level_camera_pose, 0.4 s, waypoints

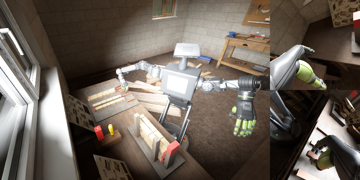R -138 848 1176, 1 100 1, 51 0 -86, 11, tips 15 34 124, 23 60 125, 6 60 125, -10 40 62, -21 40 56. L 490 534 410, 0 100 0, 32 0 95, 96, tips 15 12 123, 21 -106 124, 4 -106 125, -13 -107 122, -28 -104 102. Base. Camera 896, -2 59 81, 100 3 0
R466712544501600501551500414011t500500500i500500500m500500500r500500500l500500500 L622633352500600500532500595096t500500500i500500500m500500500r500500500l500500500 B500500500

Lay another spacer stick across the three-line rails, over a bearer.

R466698530501600501552500414000t501514496i499494498m499493497r500500496l500500497 L623633352500600500532500595096 B500499500
